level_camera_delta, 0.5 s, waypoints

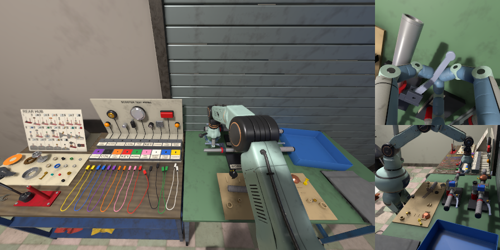R 163 634 559, 5 100 -7, 6 7 100, 7, tips 0 -14 132, 8 6 130, -7 6 130. Base. Camera 740, 0 64 77, 100 0 0

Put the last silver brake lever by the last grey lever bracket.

R494498502504500500493t500504498i499497499m502497498 B500500500
